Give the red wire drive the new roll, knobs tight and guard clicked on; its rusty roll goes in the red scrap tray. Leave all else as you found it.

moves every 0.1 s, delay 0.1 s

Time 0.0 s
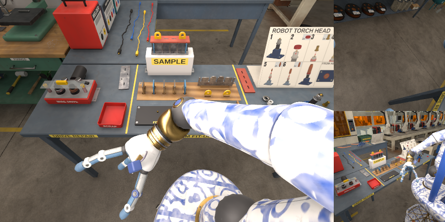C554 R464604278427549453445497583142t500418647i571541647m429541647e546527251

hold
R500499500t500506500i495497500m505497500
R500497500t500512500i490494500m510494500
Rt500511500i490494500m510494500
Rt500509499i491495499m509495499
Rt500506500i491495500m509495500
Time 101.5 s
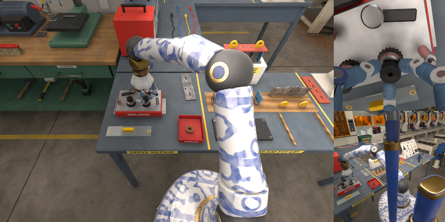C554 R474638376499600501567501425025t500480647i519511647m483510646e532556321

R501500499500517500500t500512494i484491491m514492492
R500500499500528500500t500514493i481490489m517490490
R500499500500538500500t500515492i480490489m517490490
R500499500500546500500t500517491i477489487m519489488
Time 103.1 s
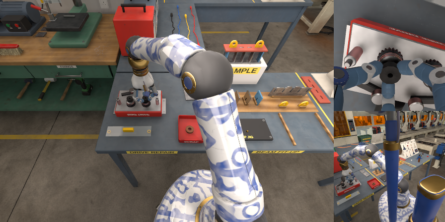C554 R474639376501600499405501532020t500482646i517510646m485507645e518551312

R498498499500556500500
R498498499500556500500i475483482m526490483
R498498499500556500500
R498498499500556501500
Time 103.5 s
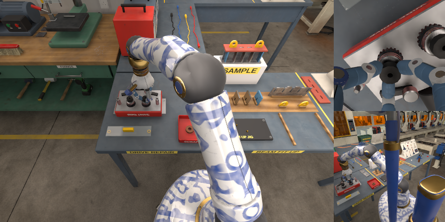C554 R474639376501600499459502591020t500482646i517510646m485507645e514551310

R498498500500556501500
R498498500500556500500
R498498500500556500500
R498498501501556500500
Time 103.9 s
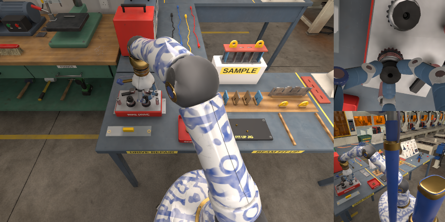C554 R474639375499600498548502588020t500482646i517509646m485508645e509551307

R498497501501556500500
R499497501501556500500
R499498501501556500500
R499497501500556500500
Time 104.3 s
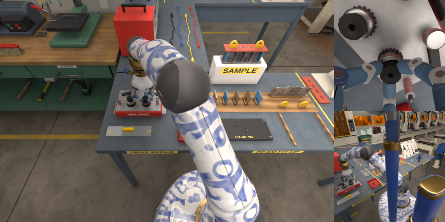C554 R474639375499600500597501525020t500482645i517509646m485509645e505551304

R500497501500556500500
R500497501501556500500
R500497501501556500500i472486482
R501497501501556500500i471489482m523484484
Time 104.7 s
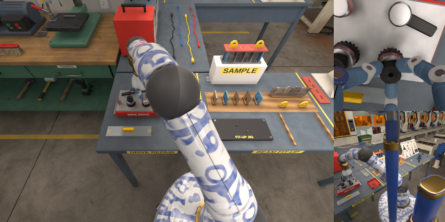C554 R474639375499600500589501455020t500483645i519506646m487511645e501552302

R501497500500552500500
R501497500500533500500i470490481m522482483
hold
R501497499501502500500t500517491i472492484m520483486
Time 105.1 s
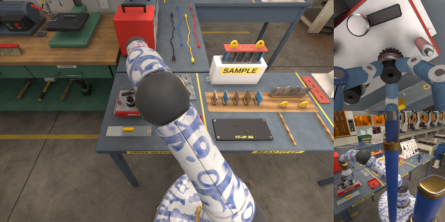C554 R474639375500600501540501408020t500483645i519506646m487512645e497553300

Rt500518490i471491483m521483484
Rt500517491i473492484m520484485
Rt500513493i480492489m516488489
R500497499500499500500t500505498i493497497m506496497
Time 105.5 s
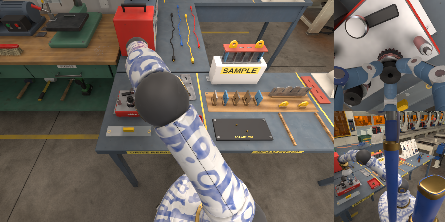C554 R474639375500600502538502408020t500483645i518508646m485510645e497553300

Rt500499500i501500500m500501500
R500498500500498500500t500499500i501500500m500501500
Rt500499500i501501500m499501500
R501499499500497500500t500499499i502501499
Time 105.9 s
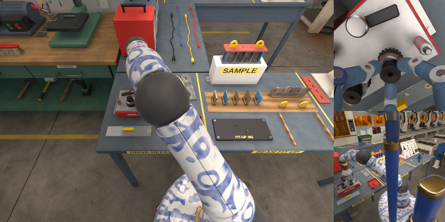C554 R474638376500600502540502409025t500480646i520509646m484512646e497553300

R501500499500496500500t500495500i504503500m495503500
R500500500500490500500t500493500i503503500m494502500
R500501500500483500500i502503501
R500501500500472500500
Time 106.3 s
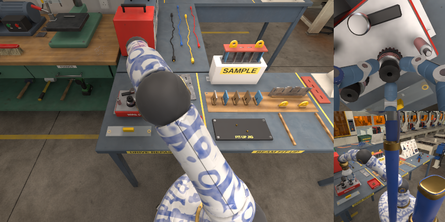C554 R474638376499600502550502414034t500474646i523511646m479514646e498552301

R501500500500462499500i500502500m498500500
R500499500500454500500t500500501
R500499500500448500500i500501500
R501500500500445500500
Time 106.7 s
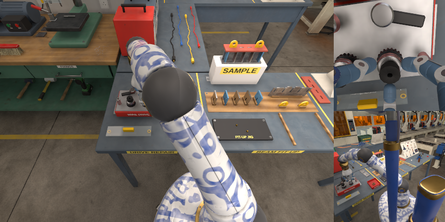C554 R474639375499600501585501447037t500473646i523513646m477514646e501551302

R500500500500444500500
R500500500500444500500
R500500500500444500500
R500500500500444500500
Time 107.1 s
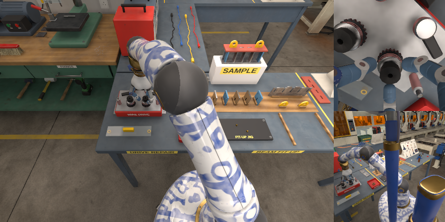C554 R474639376499600500597501526038t500473647i523513647m477514646e506550305

R500499500500444500500
R501499500500445500500
R501500500500445500500
R500500500500444500500
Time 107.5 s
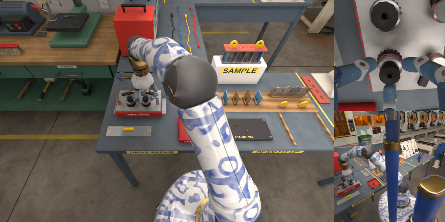C554 R474639376499600499538501592038t500473647i523513647m477514646e511550308

R499500500500444500500
R500500500500444500500
R500500500500444500500
R500499500500444500500
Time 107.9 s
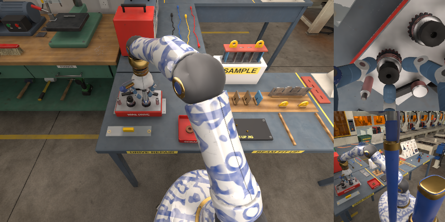C554 R474639376500600499458501591038t500473647i523513647m477514646e515551311

R500499500500444500500
R500500499500444499500
R500501499500444499500
R500500500500445500500
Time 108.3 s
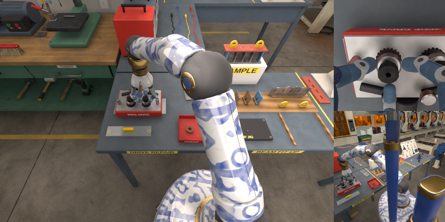C554 R474638376501600499405501531038t500473647i523513647m477514646e519552314

R501500500500445500500
R501500500500444500500
R500499500500444500500
R500499500500444500500
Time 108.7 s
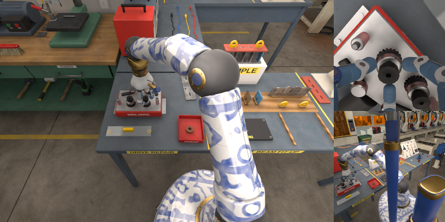C554 R474639376502600500412501452038t500473647i523513647m477514646e523552316

R500500499500444500500
R500500499500444500500
R500500500500444500500e508502504
R500500500500445500500
